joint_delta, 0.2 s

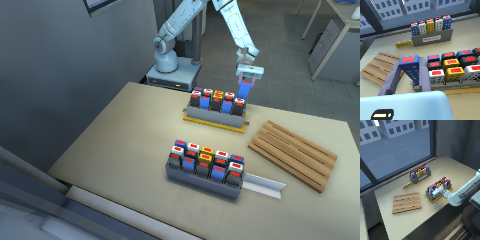R joints -78 39 -6 102 -115 80 -64, 387 497 203, 98 0 -21, 0 -100 3, 39. Torso joints 468. Base. Camera 999 465 624, -61 -26 -75, -33 94 -5

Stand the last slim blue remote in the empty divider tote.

R500527500506489502534491 B500500500
